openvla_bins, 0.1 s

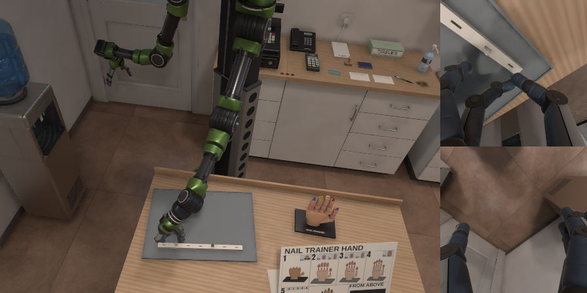R -604 -409 2061, -6 70 71, -72 46 -51, 126, tips 0 -75 146, 12 74 147, -12 74 147. L -222 373 1375, -26 68 69, -76 29 -58, 24, tips 0 6 144, 12 -66 147, -12 -4 144. Base. Camera 2182, 6 -70 -71

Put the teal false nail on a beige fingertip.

128 128 128 128 128 128 255 128 128 128 128 128 128 128 128 128 129 125 125 128 128 128 17 128 128 128 128 128 128 128 128 128 128 128 128
